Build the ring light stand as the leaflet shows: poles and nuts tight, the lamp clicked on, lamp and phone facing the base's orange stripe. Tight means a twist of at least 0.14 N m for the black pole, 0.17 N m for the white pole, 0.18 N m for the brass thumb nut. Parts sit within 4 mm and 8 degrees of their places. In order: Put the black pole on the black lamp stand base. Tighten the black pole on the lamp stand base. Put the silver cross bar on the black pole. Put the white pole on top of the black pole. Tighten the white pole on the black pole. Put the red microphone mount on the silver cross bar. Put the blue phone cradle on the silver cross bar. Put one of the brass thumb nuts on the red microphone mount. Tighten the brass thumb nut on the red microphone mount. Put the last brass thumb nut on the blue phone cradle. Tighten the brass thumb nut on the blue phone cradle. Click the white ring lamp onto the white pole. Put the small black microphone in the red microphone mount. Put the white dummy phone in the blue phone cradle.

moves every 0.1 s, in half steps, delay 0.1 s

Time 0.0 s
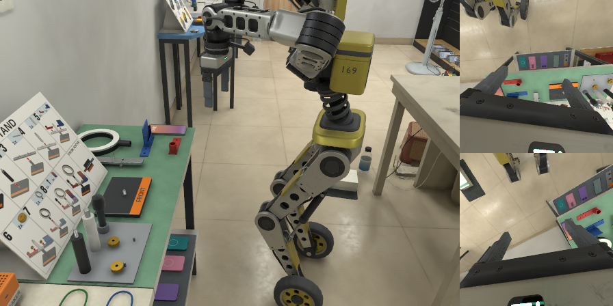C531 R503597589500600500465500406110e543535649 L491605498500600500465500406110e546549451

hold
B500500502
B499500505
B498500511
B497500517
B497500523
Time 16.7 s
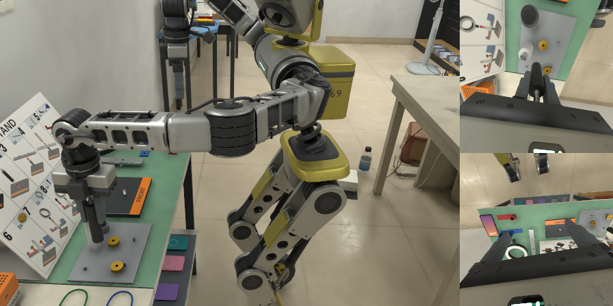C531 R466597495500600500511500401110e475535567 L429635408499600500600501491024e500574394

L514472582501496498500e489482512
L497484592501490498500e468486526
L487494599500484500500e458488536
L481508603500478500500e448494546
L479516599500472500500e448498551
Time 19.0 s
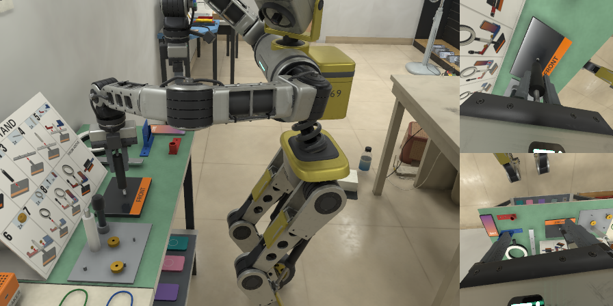C531 R466597495500600500511500401110e475535567 L427641462500600500597500524024e480573416

L501516508
hold
hold
hold
L500502500
L500506500
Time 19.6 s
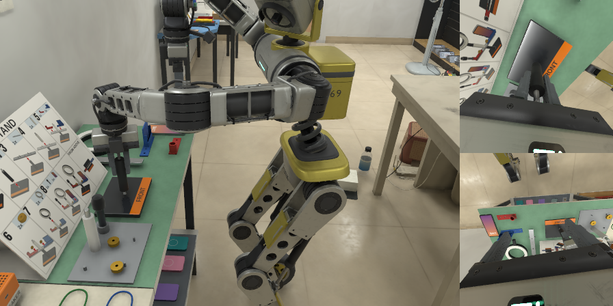C531 R466597495500600500511500401110e475535567 L427646464500600500597500524024e479576417

L500508500
L500510500
L500510500
L500510500
L500510500
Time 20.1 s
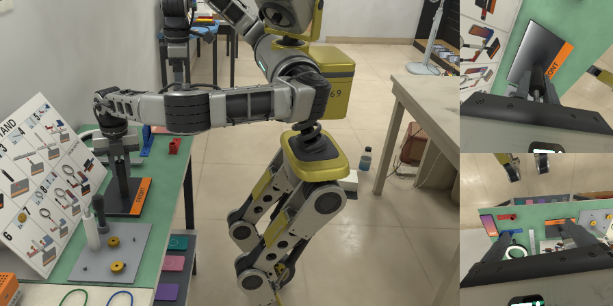C531 R466597495500600500511500401110e475535567 L427648465500600500597500524024e479577417

L500510500
L501510498
L500500500
hold
hold
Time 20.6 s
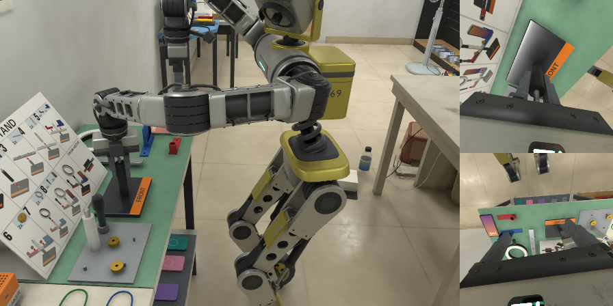C531 R466597495500600500511500401110e475535567 L427649465500600500597500524024e479577418

hold
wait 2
L501500498500542500500
L501500498500586500500
L501500498500602500500e502502497
L501500498500604500500
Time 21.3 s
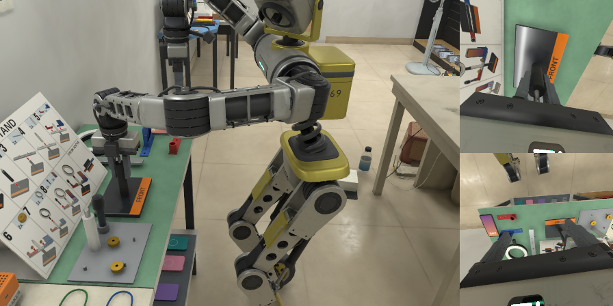C531 R466597495500600500511500401110e475535567 L427649465500600500600500493024e479578417

L503500500500604500500
L503500500500604500500
L503500500500604500500e501498498
L503500500500604500500
L504500498500604500500
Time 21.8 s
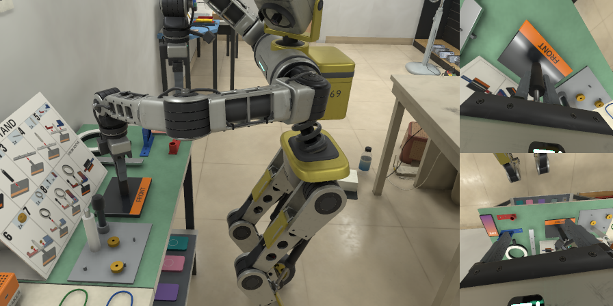C531 R466597495500600500511500401110e475536567 L427649465500600500540500408024e479579417

L504500498500602500500
L502500497500602500500e502498497
L502500497500604500500
L502500497500604500500
L502500497500604500500
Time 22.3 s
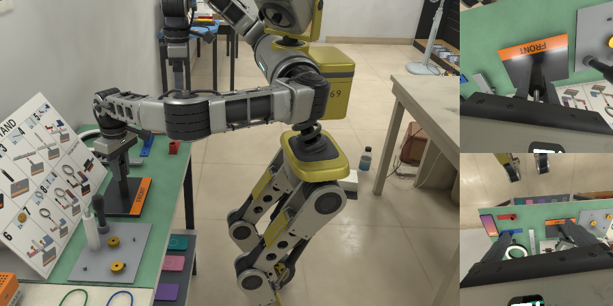C531 R466597495500600500511500401110e475536567 L427649465500600500455500411024e479580417

L502500497500604500500e504500495
L502500497500602500500
L502500497500602500500
L502500497499604502500
L502500497499604502500e504498495
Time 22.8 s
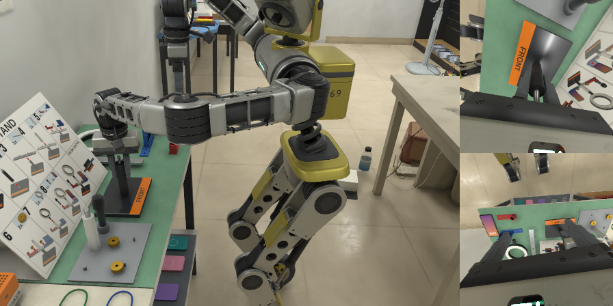C531 R466597495500600500511500401110e475535567 L427649465500600500400500498024e479582416

L501500496500604500500
L501500496500604500500
L501500496500602500500e502500497
L501500496500602500500
L501500496500604500500
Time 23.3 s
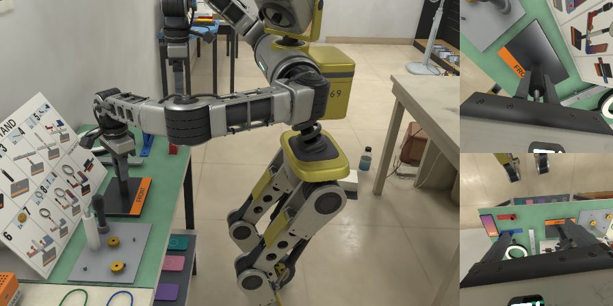C531 R466597495500600500511500401110e475536567 L427649465500600500443500582024e479582416

L500500497500604500500e501502498
L500500497500604500500
L501500498500604500500
Re500502500 L501500498500596500500e501498498
L501500498500560500500
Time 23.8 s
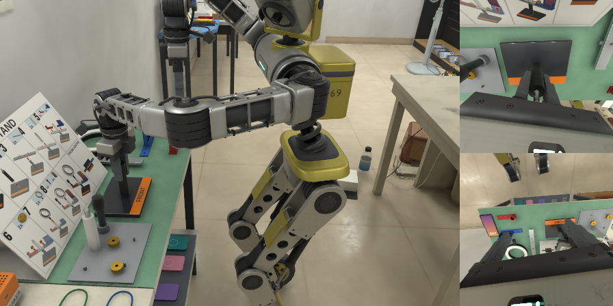C531 R466597495500600500511500401110e474535567 L427649465500600500528500596024e479583416

L501500498500516500510
L501500498500460500500
L501500498500412500500
L499500502502394501500e499496502
L499500502500392500500
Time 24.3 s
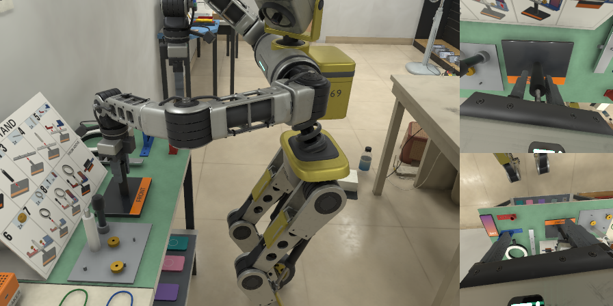C531 R466597495500600500511500401110e474535567 L427649464500600500511500599034e480583416

L500498500500392500500
L500500500500392500500e499498502
L500500500500392500500
L500500500500392500500e499496502
L500500500500390500500
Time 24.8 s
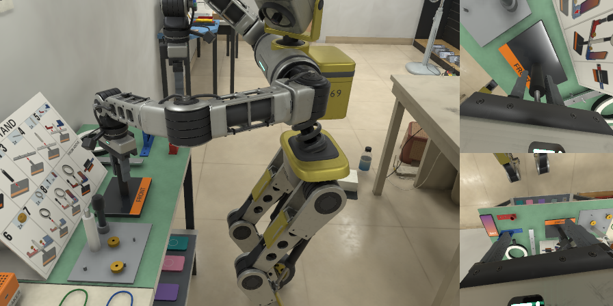C531 R466597495500600500511500401110e475535567 L427649465500600500428500569034e479582416

L500500500500390500500e498496503
L500502500500392500500
L500500500500392500500e498496503
L500500500500392500500
L500500500500392500500e499496502
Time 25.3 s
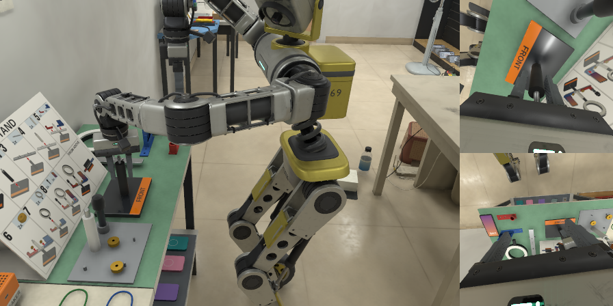C531 R466597495500600500511500401110e474535567 L427649465500600500404500473034e479581416

L500500500500392500500
L500500500500392500500e502494501
Re503506500 L500500500502392501500
L500498500502392501500
L500498500500392500500
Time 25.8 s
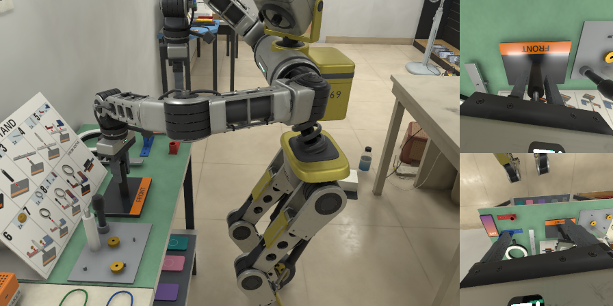C531 R466597495500600500511500401110e475536567 L427649465499600500483500401034e479580417

L501502498501392498500
L500500500501390498500
L500500500500390500500e498496503
L502500501500392500500
L500500500500392500500e502488501
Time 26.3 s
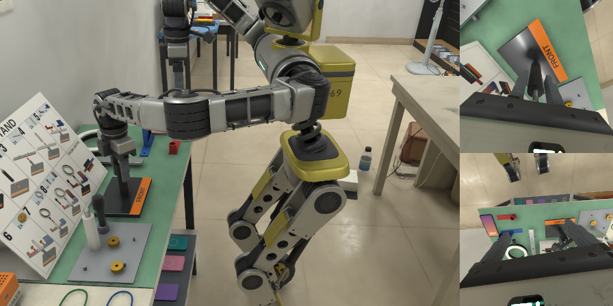C531 R466597495500600500511500401110e475535567 L427649465500600500576500435034e479580417

L500502500500392500500
L499498502500392500500
L500498500500392500500
L500500500500400500500e500494500
L500500500500438500500
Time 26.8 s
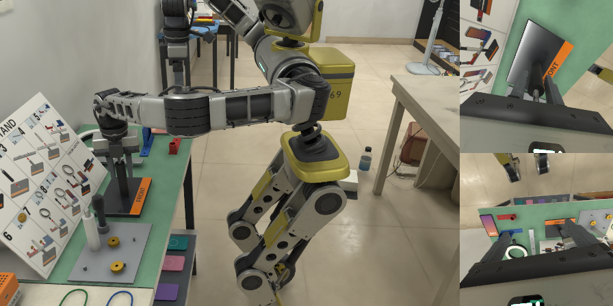C531 R466597495500600500511500401110e475536567 L427649465501600500595499530034e479578417

L500500500500478500500
hold
hold
L500500500500546500487
L500500500500592500500
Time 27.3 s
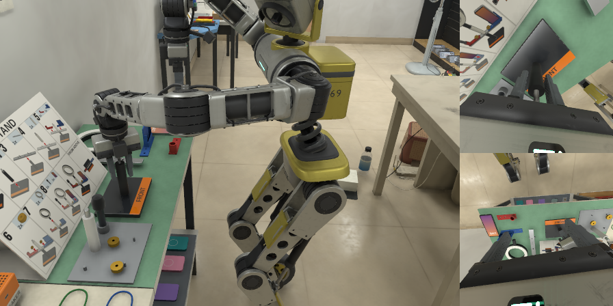C531 R466597495500600500511500401110e475535567 L427649465501600500590499543034e479578417

L500500500500606500500e501502498
L503500500500608500500
L503500500500608500500
L503500500500608500500e501502498
L503500500500608500500
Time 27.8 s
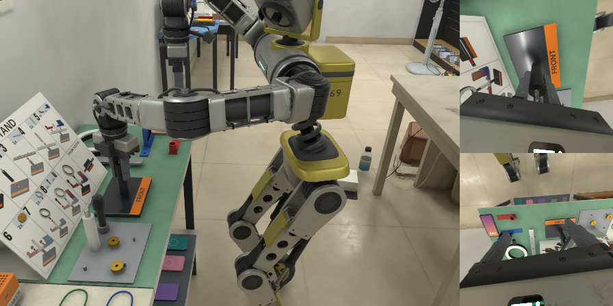C531 R466597495500600500511500401110e475535567 L427649465500600500585500447024e479579417

L503500500500610500500
L503500500500610500500e502500497
L504500498500608500500
L504500498500608500500
L504500498500608500500
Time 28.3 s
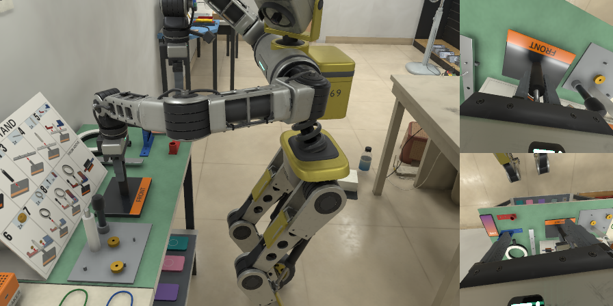C531 R466597495500600500511500401110e475535567 L427649465500600500498500400024e479580417

L504500498500608500500e502498497
L504500498500608500500
L504500495500608500500
L504500495499608502500
L504500495499608502500e504498495
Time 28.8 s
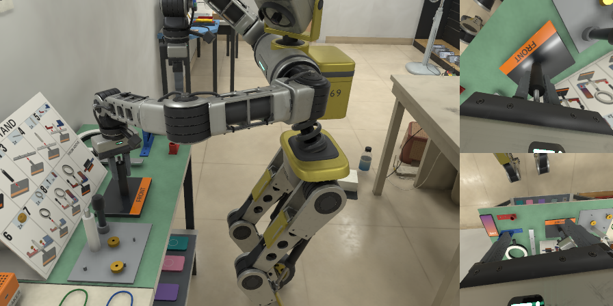C531 R466597495500600500511500401110e475535567 L427649465500600500414500450024e479581417

L504500495500608500500
L502500497497608500500
L501500496499608502500
L501500496499608502500e502496497
L501500496499608502500
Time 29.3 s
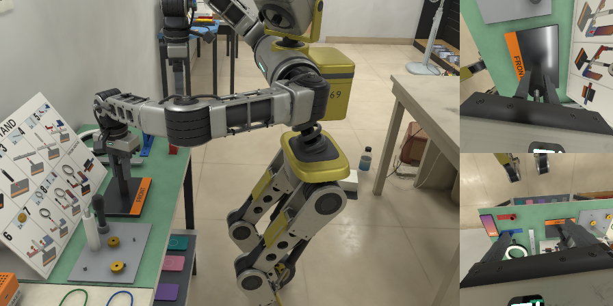C531 R466597495500600500511500401110e475536567 L427649465500600500412500548024e479583416

L501500496499608502500
L501500496499608502500
L500500497499608502500e502500497
L500500497500608500500
L500500497500608500500
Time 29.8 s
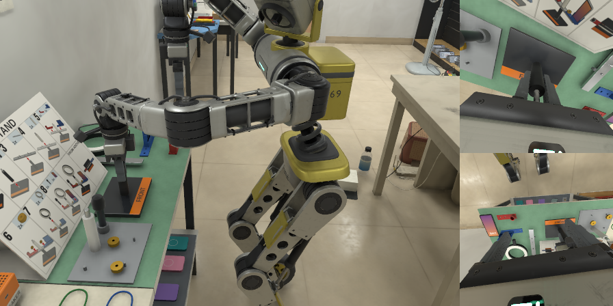C531 R466597495500600500511500401110e475536567 L427649465500600500495500600024e479583416

L500500497502602501500e500498500
L500500497500564500500
L501500498500516500510
L500500500500460500500
L500500500502414501500
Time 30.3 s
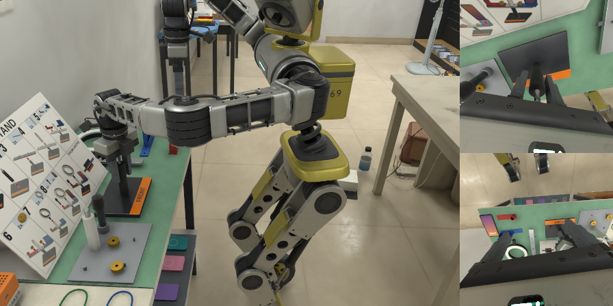C531 R466597495500600500511500401110e475535567 L427649464501600500547500588034e479583416

L499500502500394500500
L500500500500392500500e498496503
L500500500500392500500
L500500500500392500500
Re500502500 L500500500500392500500e499494502
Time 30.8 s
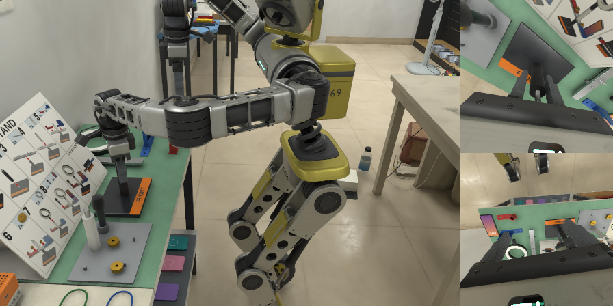C531 R466597495500600500511500401110e475535567 L427649465500600500452500588034e480583416

L500500500500392500500
L500498500500392500500
L500500500500392500500e498498503
L500500500500392500500
L500500500500390500500e498496503
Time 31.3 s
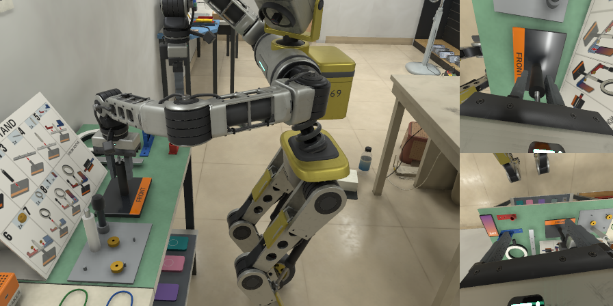C531 R466597495500600500511500401110e475535567 L427649464499600500400499504034e479582416

L500500500501390498500
L500500500500392500500e498496503
L502502501500392500500
L500500500500392500500e498496503
L500500500500392500500
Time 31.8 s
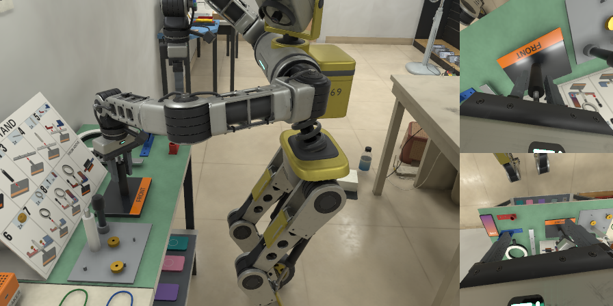C531 R466597495500600500511500401110e474535567 L427649465500600499445499416034e479581416

L500498500500392500500e502492501
Re503506500 L500500500500392500500
L500498500500392500500
L500498500502392501500
L501504498502392501500
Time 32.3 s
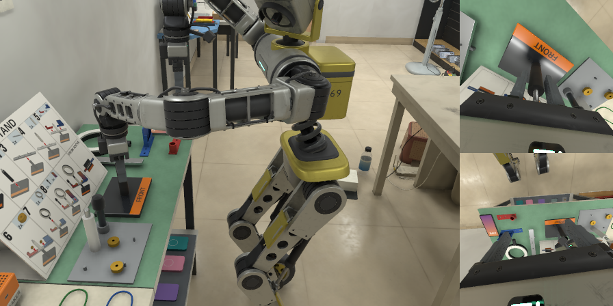C531 R466597495500600500511500401110e475535567 L427649465500600499543499410034e479579417

L498500499500392500500
L500500500500392500500e496496505
L502500501500390500500
L500500500500390500500e499494502
L500500500500392500500
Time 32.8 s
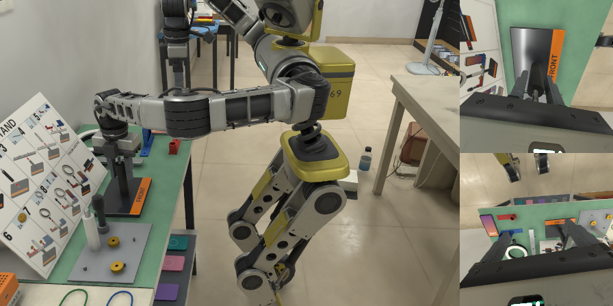C531 R466597495500600500511500401110e475536567 L427649465500600500600500491034e479579417

L500500500500400500500e502490501
L500500500502438501500
L500498500500478500500
hold
hold
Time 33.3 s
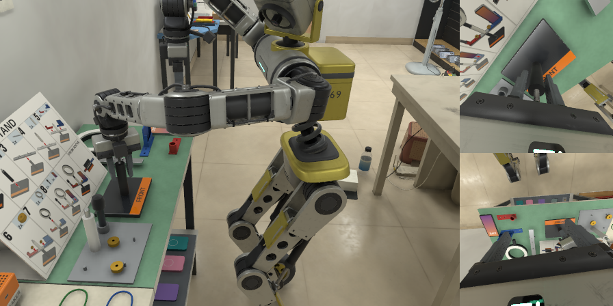C531 R466597495500600500511500401110e475536567 L427649464500600500588500548034e479577417

L500502500500546500487
L500500500500592500500
L500500500500608500500e502502497
L502500501500608500500
L502500501500608500500
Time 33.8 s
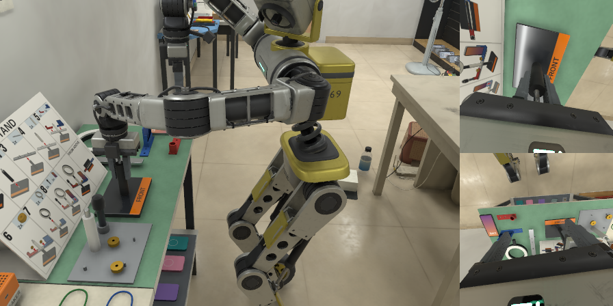C531 R466597495500600500511500401110e475536567 L427649464500600500599500485024e479578417

L503500500500608500496
L503500500500608500500e501500498
L503500500500610500500
L503500500500610500500
L504500498500608500500e502500497
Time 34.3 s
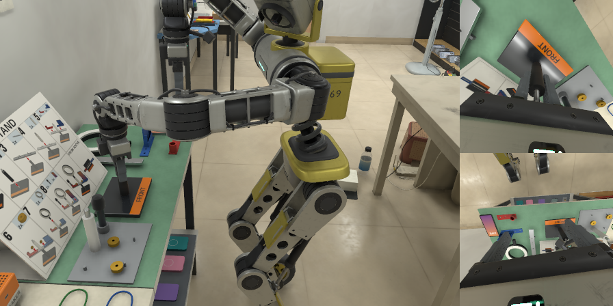C531 R466597495500600500511500401110e475536567 L427649465500600500538500407024e479580417

L504500498500608500500
L504500498500608500500
L504500498500608500500
L505500496500608500500e501500496
Re497494500 L504500495500608500500
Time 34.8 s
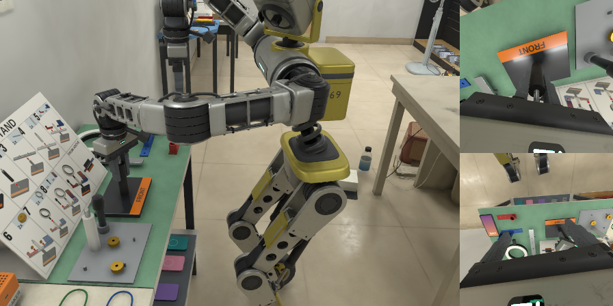C531 R466597495500600500511500401110e475536567 L427649465500600500441500420024e479581417

L504500495499608502500
L504500495499608502500e504498495
L504500495499608502500
L502500494499608502500
L502500494499608502500
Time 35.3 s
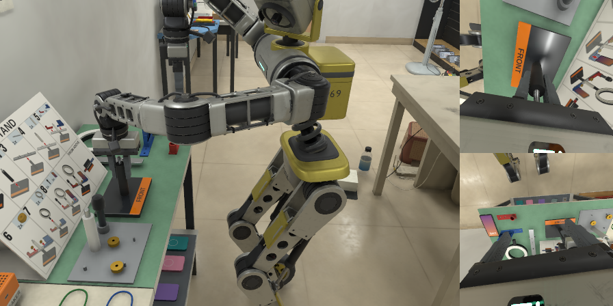C531 R466597495500600500511500401110e475536567 L427649465500600500400500509024e479582417

L501500496499608502500e502498497
L501500496499608502500
L501500496499608502500
L499500494499608502500
L498500496499608502500e500502500
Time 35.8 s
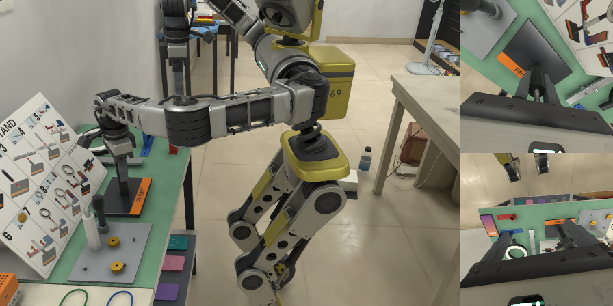C531 R466597495500600500511500401110e475535567 L427649465500600500456500590024e479583416

L500500497499608502500
L500500497502608501500e501500498
L500500497502600501500
L498500499502564501500
L498500499500518500510
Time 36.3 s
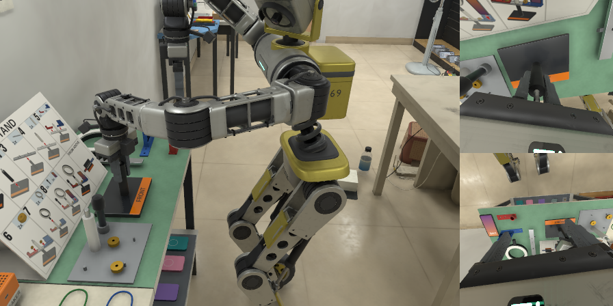C531 R466597495500600500511500401110e475535567 L427649465500600500543500590024e479583416

L498500499500460500500
Re501500498 L500500500502414501500e501494498
L502500501502394501500
L500498500500392500500
L500500500500392500500e499498502
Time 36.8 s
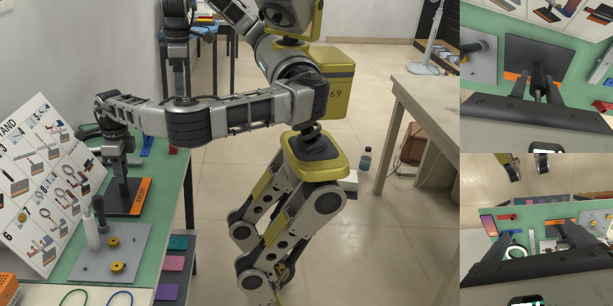C531 R466597495500600500511500401110e475535566 L427649465500600500491500600034e480583416

L499500502500392500500
L500500500500392500500e498496503
L500500500500390500500
L500500500500390500500
L500500500500392500500e498496503
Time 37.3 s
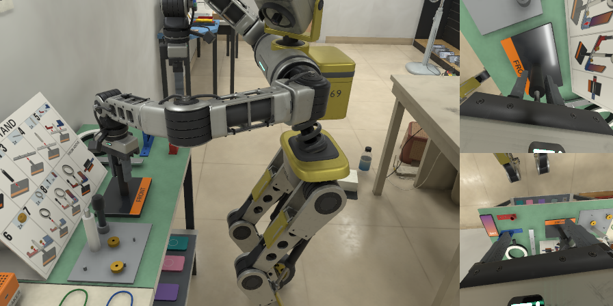C531 R466597495500600500511500401110e475535567 L427649465499600500415500553034e479582416

L500500500500392500500
Re501500498 L500500500500392500500e499492502
L501502498501392498500
L500498500500392500500
L500498500500392500500e498496503
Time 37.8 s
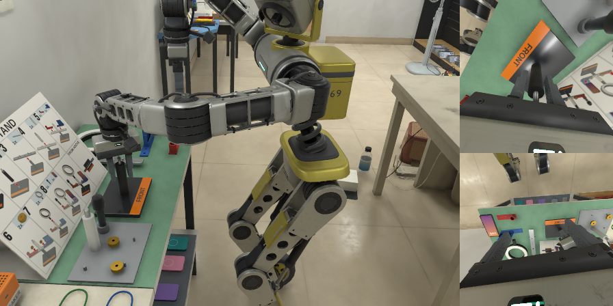C531 R466597495500600500511500401110e475535566 L427649464500600500416500446034e479581416

L500500503500392500500
L500500500500392500500
L500500500500392500500e499496502
Re497502500 L500500500500390500500
L500500500502390501500e500494500
